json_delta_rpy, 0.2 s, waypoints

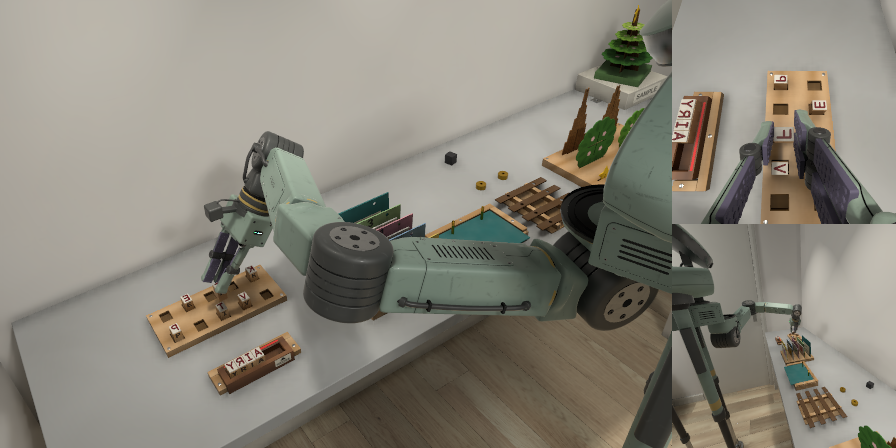R 796 200 95, 21 55 -81, 94 -34 1, 21. Base. Camera 115 677 814, 51 -61 -61, -79 -60 -6

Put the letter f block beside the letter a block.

{"arm": {"position": {"x": -49.3, "y": 12.0, "z": 0.0}, "rotation": {"roll": -0.1, "pitch": 0.4, "yaw": 0.3}, "grip": 0.13}, "base": {"forward": -0.1, "left": 0.3, "turn_left": 0.0}}
